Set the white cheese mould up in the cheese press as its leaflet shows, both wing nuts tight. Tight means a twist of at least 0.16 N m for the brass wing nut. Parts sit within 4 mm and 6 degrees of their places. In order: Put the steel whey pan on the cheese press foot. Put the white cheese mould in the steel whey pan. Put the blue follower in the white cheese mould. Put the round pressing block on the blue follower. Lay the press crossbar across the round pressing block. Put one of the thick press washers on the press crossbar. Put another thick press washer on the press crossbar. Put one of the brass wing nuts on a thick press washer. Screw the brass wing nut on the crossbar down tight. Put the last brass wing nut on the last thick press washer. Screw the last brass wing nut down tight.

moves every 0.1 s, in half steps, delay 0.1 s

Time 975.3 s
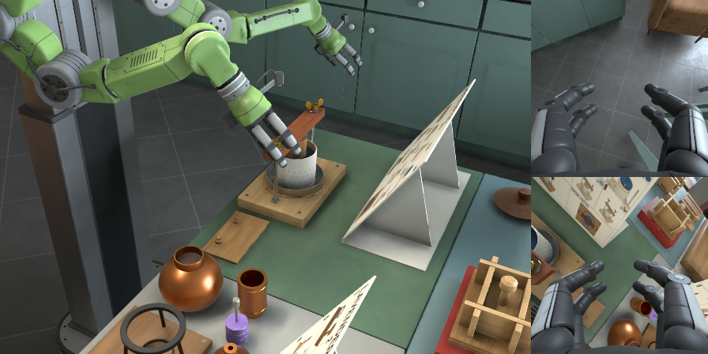C534 R510655499560579486524466409040t518472647i518528646m482528647r482472647e400628523 L564687680555577533552500415069t519543647i518457646m482458647r482543646e464634619

done
